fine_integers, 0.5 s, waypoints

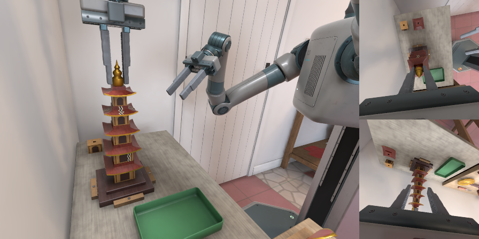R 556 149 267, 42 64 -64, -84 54 0, 56. L 665 319 322, 0 0 -100, -76 -65 0, 27. Base. Camera 404 718 396, 22 -91 -35, -96 -26 6
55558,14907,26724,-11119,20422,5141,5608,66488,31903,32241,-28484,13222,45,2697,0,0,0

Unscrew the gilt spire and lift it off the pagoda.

55554,14886,26721,-11121,20423,5137,5608,66480,31718,32321,-20910,23421,17,3897,4,-13,0
